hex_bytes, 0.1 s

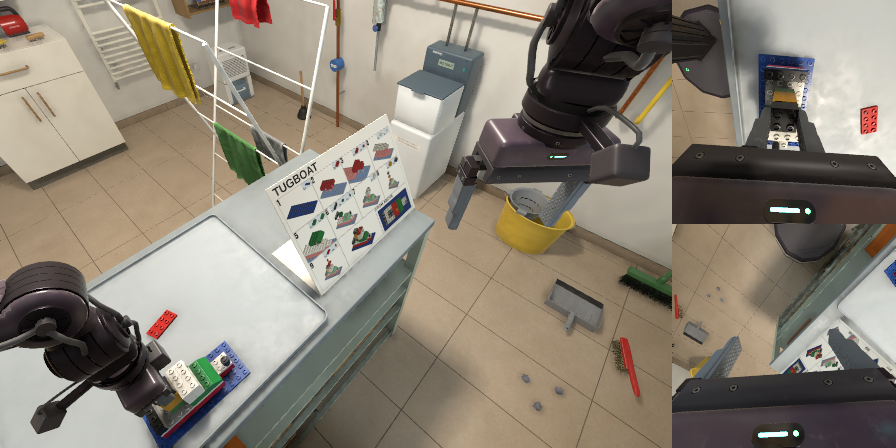R 204 281 262, 0 100 0, -100 0 -4, 110. L -300 590 144, -1 100 0, -72 0 70, 30. Base. Camera 706, 0 75 66, 100 0 0

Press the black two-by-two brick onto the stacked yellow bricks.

8027F980180080080000080F7EB833800800800FFF800800800
